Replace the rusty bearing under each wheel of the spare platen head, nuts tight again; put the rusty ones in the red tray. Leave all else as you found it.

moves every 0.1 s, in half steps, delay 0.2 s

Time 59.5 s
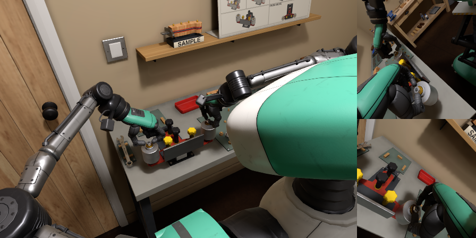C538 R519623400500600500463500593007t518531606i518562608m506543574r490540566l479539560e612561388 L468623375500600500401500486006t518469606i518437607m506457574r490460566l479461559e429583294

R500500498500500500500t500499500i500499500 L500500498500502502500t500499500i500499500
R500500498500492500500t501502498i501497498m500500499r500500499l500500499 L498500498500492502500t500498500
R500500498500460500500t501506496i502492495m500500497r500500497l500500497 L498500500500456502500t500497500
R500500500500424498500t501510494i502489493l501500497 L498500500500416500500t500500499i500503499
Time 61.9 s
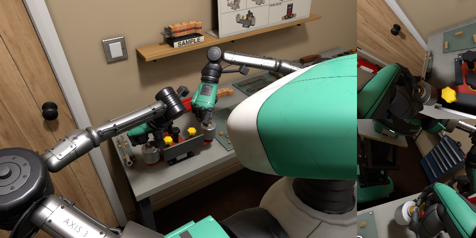C538 R518623400500600500463500407006t518531606i518560608m507543563r491540557l478541552e600581395 L468623374500600500589500453005t517467606i518439608m506456566r490459559l478459554e434566298

R500500500500506500500m500500508r499500505l501499505e504490499 L500498500500508500500m500500506l501501503
R502500500500544500500i500501500m500500506r500499503 L498500500500544500500r500500502l501502503
R504500503500584500500m500500504r500499503l500500503 L498500500502584500500t501501500m500500503l500500502e466526423
R504498501500602502500m500500502 L498498500502604500500r500500502l500500502
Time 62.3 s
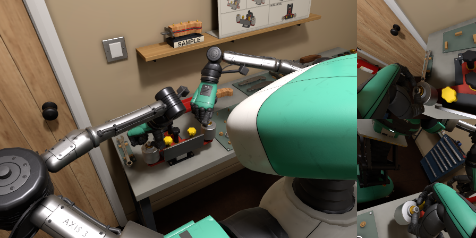C538 R517623400500600500461500408011t518528606i517564608m507543569r490541562l479539555e600580395 L468623374500600500588500452009t517470606i518436608m507456571r490459561l479460556e434566297

R504496499500604502500r500500502l500500502 L500496500502608500500r500500502
R504498501500602502500m500500501e572474471 L500500502502606500500r500500502l500500501e481538429
R502500502500600502500r500501501 L497500504502602500500
R502498500499596504500r500501501 L497500504502598500500r500501501
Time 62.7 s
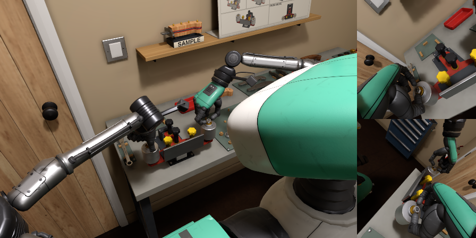C538 R518623400501600500412501453011t517528606i518565608m507543573r490539565l479539558e617579392 L468623374500600499537499407010t518471606i517435608m507456574r490459564l479461559e428573281

R502498498500592502500 L500500502502596498500r500501501
R502500498498592502500e504460486 L500498502502596498500e498516514
R500500498500592502500 L500498502500596498500
R500498500500594502500 L502500502500596500500
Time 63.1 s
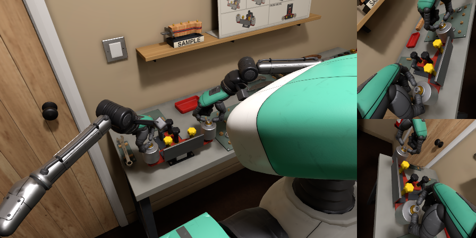C538 R519623400500600500405500530011t517528606i518565608m507543574r490540566l479539559e626570386 L468623375499600500457499410010t518471606i517435608m507456574r490460565l478461559e426580276

R502500500500600500500 L502502502502602500500e511510572
R502500498498606500500 L502500502502606500500
R500498498500608500500e403452503 L502498502502608500500
R498500498500608500500t500504500i500496500 L504500501500610500500t500496500i501504500
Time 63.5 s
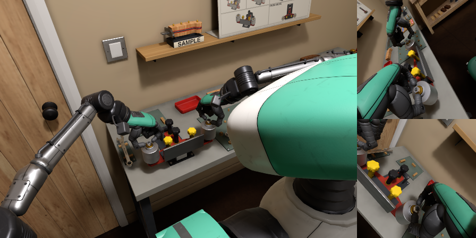C538 R519623400500600500439500579011t517528606i518565608m507543574r490540566l479539559e619563386 L468623375499600500412499453010t518471606i517435608m507456574r490460566l478461559e427582286

R498500498500606500500t500505500i501495500e392470496 L504500501500610502500t500495500i501505500e544496595
R501500496498594500500i501495500 L504500501500594502500i501505500
R501498496498554498500i501495500 L502498498500554502500i500505500
Rt500502500i500495500 L500500498t500498500i500500499
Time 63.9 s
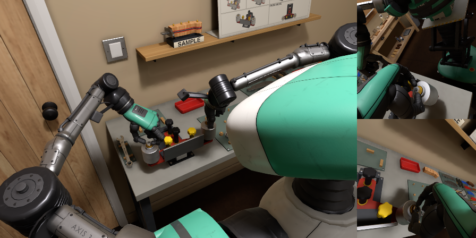C538 R519623400499600501522500598005t517532607i518561608m507543574r490540566l479539559e594555386 L469623375501600500408500539005t518467607i518439608m507456574r490460566l478461559e436582309

R501500496500500498500t500500499i500499499 L498498498500498502500
R500500498500488498500t501502498i501495497m500500499r500500499l500500499 L498500500500480500500t500497500
R500500498500464500500t501507496i502490494m500500497r500500497l500500497 L498500500500440500500t500499499i500504499e474498456
R500500498500442500500t501510495i502488493l501500497 L498500500500404500500t501495496i501509497m500500497r500500498l501500498
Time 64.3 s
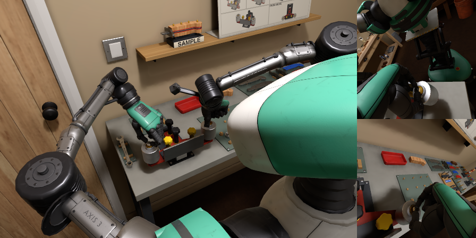C538 R519623400500600501535499594003t518534606i518559608m507543574r490540566l479539559e593555386 L469623375500600500413500550002t518465607i518439608m507456574r490460566l478461559e436583310

R500498498500434500500m500500497r500500497e563508500 L496498497500388500500t501491494i502513494r500500497e459498402
R500498498500432498500t501511495i503487494m500500497r500500497l501501498 L494500497500384500500t501490494m500500497l501500497
R500498500502432498500m500500497l500500498 L494500497500384498500t501489494i502512493m500500497r500500497
R500498500502432500500m500500497r500500497l500500498 L497500496500386498500m500500497r500500497l500500498e482486407
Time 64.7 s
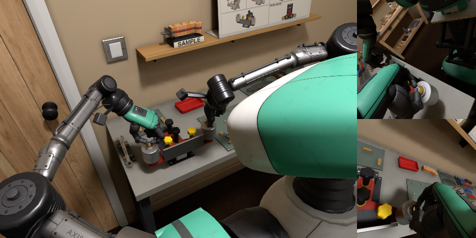C538 R519623400500600500495500600001t518535605i518558608m507543570r490540562l479539556e605557387 L468623375499600499401499484001t518464606i518441608m507456571r490460563l479461557e428582291

R500498500500436500500t502511494m500500497l500500498 L499500496500392498500i503513493m500500497r500500497l500500498
R500500500500440500500m500500497r500501497l500501498e551522495 L499500496500396500500t501490495m500500497r500500497l500499498
R500500500500442500500 L499500496500400500500
R500500500500442500500m500501498r500501498l500501498 L501500494502404500500m500500497r500499497l500499498
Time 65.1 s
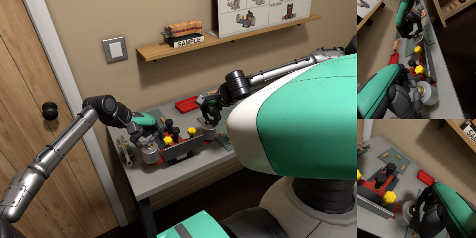C538 R519623400500600500454500589000t517535606i519557608m507543567r490540560l479540554e615561387 L468623375500600499437499423001t518464606i518441608m507456568r490460560l479461555e426580279

R500500500500442500500 L503500496502402500500
R500500500500442500500 L503500496500398500500e510466534
R500500500500450500500t501507497i501493496 L502500498500412500500t501493497i498509495
R502500500500470502500t500501499i500498499 L502500498500448502500t500499499i499501499m500500501r500500501
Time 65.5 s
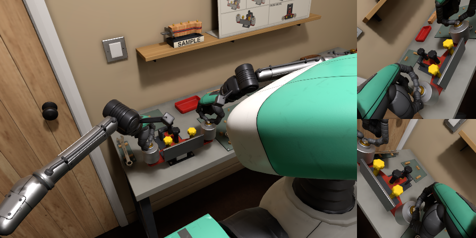C538 R519623400500600500421500561001t517535606i519557608m507544564r491541557l478541551e623566386 L467623374500600499504499400001t518465606i523442608m507456564r491459557l479459552e426576275

Rt500499500i500501500l500500501 Lt500501500i500499500l500500501
R500500500500498500500t500498500i500501500 Li501498500
Rt500497500i500501499 Lt500503500i501497500
Rt500497500i500502499 Lt500503500i501497500
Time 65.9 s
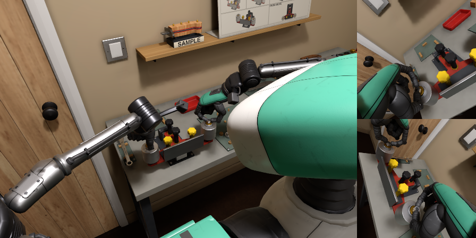C538 R519623400500600500408500540003t517534606i518559609m507544564r491541557l478541552e626569386 L468623374500600500544500410001t517465606i523441608m507456565r491459558l478459553e428571282

Rt500494501i499507499m500499503r500499502l500500502 Lt500504501i498495500m500500504r500500502l500500502
Rt500497501m500500506r500499504 Li497496500m500500506r500501504l500500503
R500500498500502500500i499503500m500500506l501498503 L500500500502502500500t500502500i496498500m500500506l500500503
R500500498500516500500m499500506r500500506l500499503 L500500502500534500500m500500505
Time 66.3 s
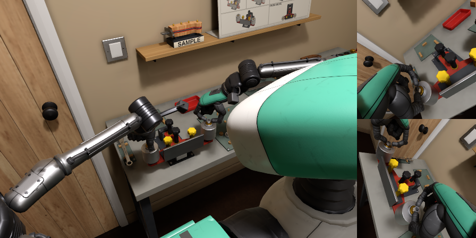C538 R519623400500600500408500540008t517530606i518562608m507544565r491541557l478541553e626569386 L468623374500600499544500410006t517468606i523437608m507456566r491459559l478459554e428571282

R502498498500534500500m499500504l500500503 L500500502500574500500t500501500i497500500r500500502l500500502
R500498498500544500500m500500503r499501503l500500503e486476498 L500500502500594500500e490526456
R501500496500546500500r499500502l501499503 L498500502502598500500r500500502
R500498500500544500500l500500501 L499498504502596498500r499500503l501501502
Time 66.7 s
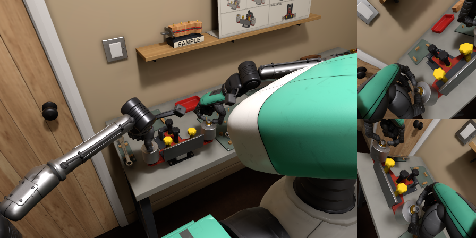C538 R519623400500600500414500551011t517528607i517565608m506543572r491540564l478540556e625568386 L468623375500600499519499402009t517470606i519435608m507456573r491460562l478459557e427574278

R500500500500544500500m500500501l500500501 L499498504502594498500
R500500500500546500500 L501498504502596500500
R500500498500546500500e464474501 L502498502500600500500e505510553
R500498498500548500500 L502500500500604500500
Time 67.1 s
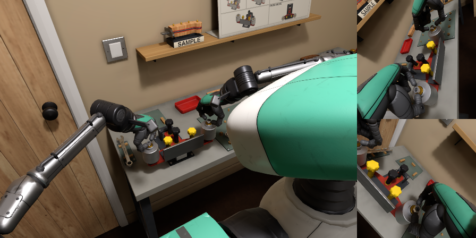C538 R519623400500600500439500579011t517529607i517565608m506543574r490540566l478540559e618563387 L468623375500600500444499417010t517471606i517435608m507456574r490460566l479460559e426580278

R500498498500548500500 L502498500502604500500
R500500498500548502500t501505500i501495500 L504500501502604500500t500495500i501505500e524508590
R500500498500548500500 L504500503500604500500
R502500500500538500500t500504500i501495500e460482497 L502500500500584500500i501506500e532498575
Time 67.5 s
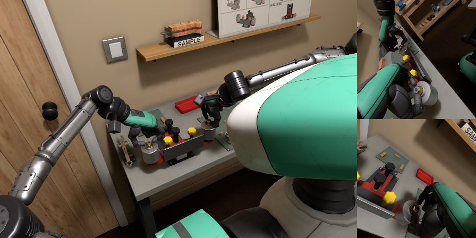C538 R519623400500600500470500596011t517529607i517565608m506543574r490540566l478540559e609558387 L468623375500600500402500479009t517470606i518435608m507456574r490460566l479460559e429582295

R500500500500518500500i500495500 L500500500500544500500i500505500
R500498498t499501500i500495500 L500498498500510502500t500499500i500501500
R501500496500496500500t500499499i500498499 Lt500501500i500502499
R500500498500476500500t501504497i501494496m500500498r500500498l501500499 L498500500500474502500t501498498i501505497r500500499l500500499
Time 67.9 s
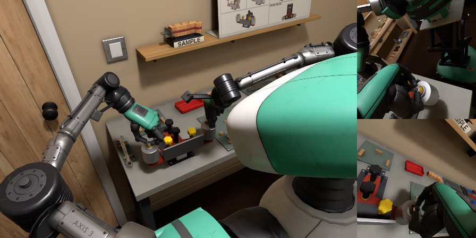C538 R519623400500600500492500600003t517533607i518559609m506543574r490540566l478540559e604556386 L469623376501600500404501527002t517466607i518441609m507456574r490460566l479460559e433582304

R500500500500440498500t501508495i502490493m500500497r500500497l501500497 L498500500500432500500t501493496i502510495m500500497r500500497l500500497
R500498500500410498500t501510495i502489493m500500497 L496500497500400500500t501490494i502513493e466496411
R500498498500398500500t501510495i502488494m500500497r500500497l501500498e586542493 L494500497500388500500m500500497r500500497
R500498498500398500500t501510495m500500497r500500497l501500498 L496500497500388498500t502489495i503513493m500500497r500500497l501499498
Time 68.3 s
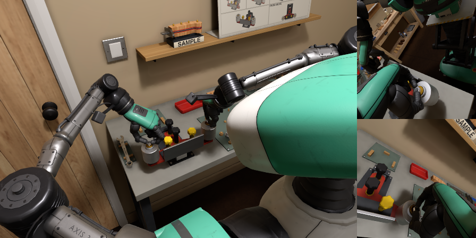C538 R519623400500600500472500596001t518534605i518558607m507543572r490540564l479540558e610558387 L469623376500600500400500504001t518465606i518442608m507456573r490460565l479460558e431582299

R500498500502402500500m500500497l500500498 L497500496500390498500m500500497l501499498
R498500500502406500500m500500497r500500497l500500498 L499500496500394498500m500500497r500500497l501499498
R500498500500412502500m500500497l500500498e514524502 L499500494500400498500t501489494m500500497r500499497l500500498e500480454
R500498500500416502500t501508496i502490495e502544512 L501500494500406500500t501491495i502511494r500500498
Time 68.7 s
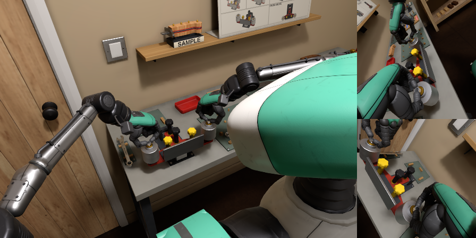C538 R519623400501600500415501553000t517535605i518557608m507544569r490540561l479540555e624567386 L468623375500600499428499430001t518465606i519442608m507456569r490460561l479460555e426580281

R500498500502442502500t501504499i501496498m500500501l501500500 L503500496502436500500t500496498i500505497m499500500r500500501l501500500
R500500500500474502500t501500500i500501500r500500501l500500501 L502500498502472500500t500501500i499500500m500500502l500500501
Rt500499500 L502500498500492500500t500501500i499499500
Rt500498500i500501499r500500501 Lt501502500i500498500l500500501
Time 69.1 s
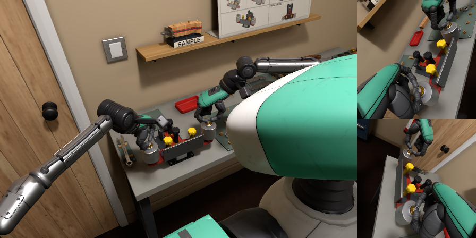C538 R518623400500600500400500499000t517535605i519557608m507544566r490540559l479540553e625575388 L468623375500600500483500401001t517465606i520442609m507456566r490460559l479459553e426577274

Rt500497500i500502499 Lt501503501i500497500
Rt500495501i499505499m500500501r500500501 Lt500505501i499495500
Rt500495500i499506500m500500503r500500502l500500502 Li499495499m500500503r500500502l500500502
R502500500t500498500i499504500m500500505r500501504l500500503 Lt500502500m500500505r500499504
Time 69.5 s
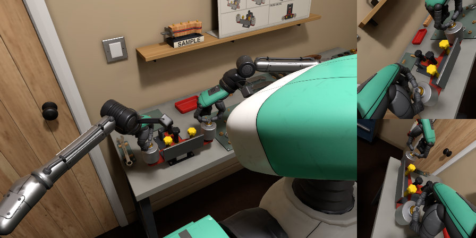C538 R518623400500600500400500496004t517533605i518560608m507544568r490540560l478540554e625575388 L468623375500600500487500401004t518468606i519440609m507456568r490460560l478459555e426576275

R502500500500512500500i500501500 L500500500500516500500
R502500500500544500500m500500503r500500502 L500500500500552500500m499500503r500500502l500500502
R502498498500572500500r500500502l500500502 L500500500500582500500r500500502e498514512
R501498496500584502500 L500498502502596500500m500500501
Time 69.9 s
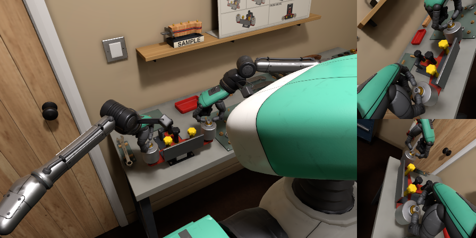C538 R519623400500600500400500499011t517529606i517565608m507543572r490540564l478540557e625575388 L468623375500600500482500402010t518471607i518435608m507456572r490459564l478459557e426577275

R500498498500586502500t500504500i500496500m500500501l501499502 L500498502502598500500t500495500i500504500m500500501l501501502
R500500500500584502500i500495500 L502500502502598500500i500505500e508512564
R500500500500572500500 L502500502502584500500i501505500
R500498498500540500500t500502500i500495500 L502500500500546500500t500498500i501505500
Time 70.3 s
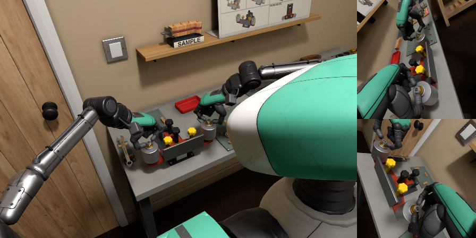C538 R519623400500600500416500554009t517530606i518564608m507543574r490540566l478539559e625569386 L468623375500600499426499433009t518470606i518436608m506457574r490459566l478460559e426580281

R500498498500510500500i501495500 L500500498500512500500i501505500
R502498498500498500500t500502500i501495500 L500498498500498500500t500498500i499500500
R502500498500492500500t501501499i501497498m500500499 L498498498500478500500t500499498i500503498l500500499
R500500498500480500500t501506497i501493495m500500497r500500497l500500498 L496500499500436500500t501495496i502508495m500500497r500500497l500500498e491490448
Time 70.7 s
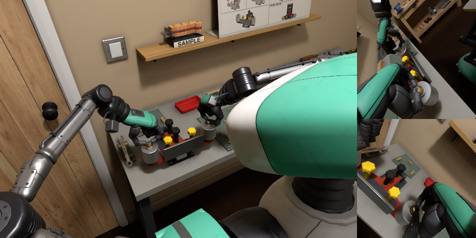C538 R519623400500600500437500578003t517533606i518559608m507543574r490540566l479539560e620566387 L468623375500600500406500465002t518466607i519441609m506457574r490459566l479460560e427581289

R500500498500472500500t501510494i502489492l501500497 L498500498500404500500t501491494i502512493l500500497
R500498498500472500500i502489493m500500497r500500497 L499498496500398500500i502512493m500500497r500500497
R500498498500474500500t501511495i503487493m500500497r500500497l501501497 L499498496500402500500t501490495i503513493m500500497r500500497l501499498
R500498498500474500500m500500497r500500497 L501498496500404498500t501490496m500500497r500500497l501499498e503476474
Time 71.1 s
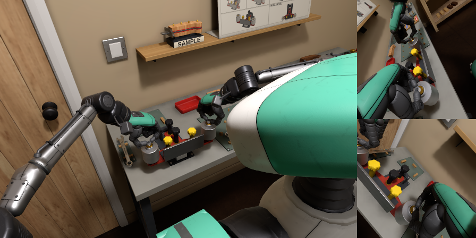C538 R519623400500600500428500570002t518534605i518558608m507543572r490540564l479539558e622567387 L468623375500600499428499431001t518465605i518441608m506456572r490460564l479460558e426579280

R500500498500474500500m500500497r500500497l500500498 L503498494502406498500m500500497r500500497l501499498
R500500498500474500500m500500497r500500497l500500498e508504497 L505500495500402500500t502489495m500500497r500500497l500500498
R500500498500472500500 L504500497500396500500
R500500498500476500500t501506497i502493496r500500499 L502500498500412500500t502494497i494506496m500500499r500500499
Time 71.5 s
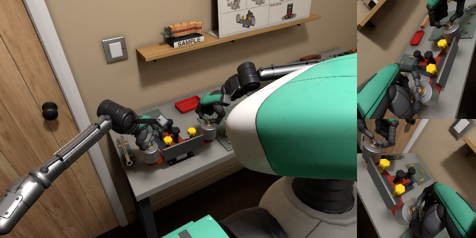C538 R519623400500600500415500553002t518534606i518558608m507543568r490540560l479540554e625570386 L467623375501600500499500400000t516465606i527444608m506456568r490460560l479459554e427574276

R502500498500486500500t500501500i500499500m500500501r500500501l500500501 L502500500502452502500t500499500i498501500m500500501r500500501l500500501e512476534
Rt500499500i499501500m500500502 L502500500500484502500t500501500i501499500m500500502
R500500498t500498500i499501500r500500501 Lt500502500i504499500r500500501
Rt500497500i500502499 Lt500503500i502498500
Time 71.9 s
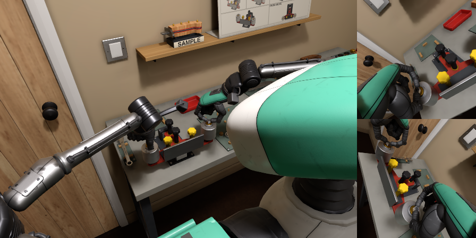C538 R519623400500600500408500540002t518535606i519559609m507543567r491540559l479540554e626571386 L468622374500600500547500412001t516466606i524443608m506456567r491460559l479459554e429569282

Rt500496500i500502499 Lt500503500i502497500
Rt500496500i499506499m500500502r500500502l500500502 Lt501504500i497493500m500500503r500500502l500500502
Ri499504500m500500504 Lt501502500i494494500m500500504r500501503
Rm500500505r500500502 Li492496500m500500504r500500502
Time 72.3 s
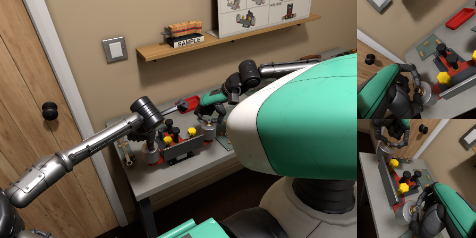C538 R519623400500600500408500540006t518532606i518561608m507543568r491540560l479540554e626571386 L468623374500600500547500412005t516468606i528441608m506456568r491460560l479459555e429569283

R500492500t500500501r500500502l500500502 L500492498t501500500i494499500m500500503r500500502l500500502
R500478500m499500502 L500482498r500500502
R490468501500496500500r500500502l500500502 L500470500500506500500i498500500
R471468504500490500500r500500502l500500502 L500462500500514500500m500500501r499500502l501501502
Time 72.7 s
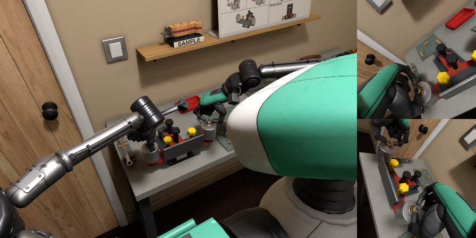C538 R519622400500600500408500540010t518529606i517565608m507543573r491540562l478540556e626571386 L468622374500600500547500412010t517471606i520435608m506457573r491460563l478460557e429569282

R448474509500482500500 L502460500500526500500
R421482514500472500500r499500502 L502464502500542500500l500501501
R405486519500464500500 L502472502502546500500
R400488521500462500500e398504521 L500480500502536500500e496506481
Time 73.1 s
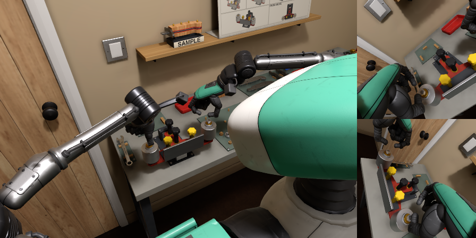C538 R511615402500600500405500531010t518529607i517565608m506543574r491540565l478540559e616568389 L468614374500600500534500406010t517471606i518435608m506457574r490460565l479460559e429569279

R413488517500468502500e409506514 L500488500500522500500e499500490
R438490512500478502500
R465496507502486502500
R485498504l501499500
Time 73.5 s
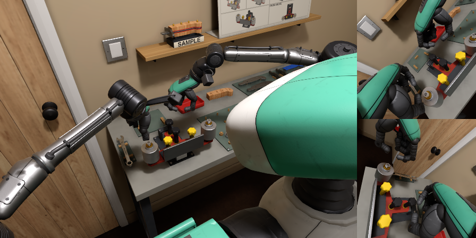C538 R493613405500600499400501508010t518529607i517565608m506543574r490540566l478540559e600569392 L468610375500600500512500401010t517471606i518435608m506457574r490460565l478461559e428569276

hold
hold
L500498500
Lt500501501i500499501
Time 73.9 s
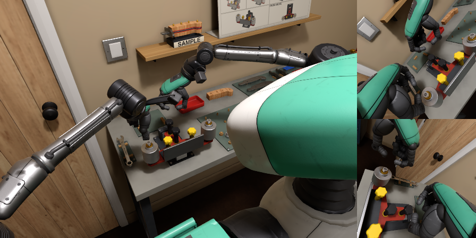C538 R488613406500600500400500502010t518529607i517565608m506543574r490540566l479539559e595570393 L468610375500600500512500401010t517471606i518435608m506457574r490460565l478461559e428569276

Lt501506509i499492510m500499509
Lt501520517i500478517m499492529
Lt499529516i503466514m499465546
Lt499531508i506471505m500445538
Lt498522500i504487499m501450519
